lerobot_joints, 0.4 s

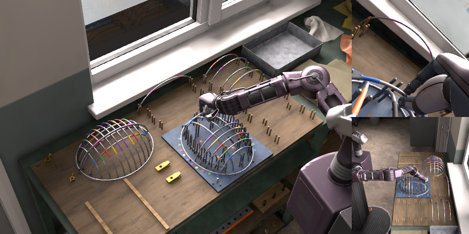R joints 105 3 -117 85 54 -56 94, 594 107 92, 20 4 -98, 97 14 20, 0, tips 13 33 105, 14 46 106, 5 37 56, -9 34 50, -18 34 45. Torso joints 614. Base. Camera -387 679 1269, 62 -29 -73, -40 -92 3
{"j1.pos": 105.2, "j2.pos": 2.9, "j3.pos": -117.2, "j4.pos": 84.6, "j5.pos": 54.0, "j6.pos": -56.3, "j7.pos": 93.9, "grip.pos": 0, "thumb_x.pos": 13.3, "thumb_y.pos": 33.4, "thumb_z.pos": 104.7, "index_x.pos": 14.0, "index_y.pos": 45.7, "index_z.pos": 105.9, "middle_x.pos": 5.3, "middle_y.pos": 36.9, "middle_z.pos": 55.9, "ring_x.pos": -8.6, "ring_y.pos": 34.4, "ring_z.pos": 49.9, "little_x.pos": -17.9, "little_y.pos": 34.3, "little_z.pos": 45.2, "t1.pos": 614.0, "forward.pos": 0.0, "left.pos": 0.0, "turn_left.pos": 0.0}

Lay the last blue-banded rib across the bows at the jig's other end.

{"j1.pos": 105.0, "j2.pos": 2.8, "j3.pos": -117.2, "j4.pos": 84.7, "j5.pos": 53.8, "j6.pos": -56.3, "j7.pos": 94.2, "grip.pos": 0, "thumb_x.pos": 14.3, "thumb_y.pos": 36.4, "thumb_z.pos": 103.7, "index_x.pos": 14.0, "index_y.pos": 42.7, "index_z.pos": 104.9, "middle_x.pos": 5.3, "middle_y.pos": 36.9, "middle_z.pos": 55.8, "ring_x.pos": -8.8, "ring_y.pos": 34.6, "ring_z.pos": 49.8, "little_x.pos": -17.5, "little_y.pos": 34.3, "little_z.pos": 45.1, "t1.pos": 614.0, "forward.pos": 0.1, "left.pos": 0.1, "turn_left.pos": 0.0}
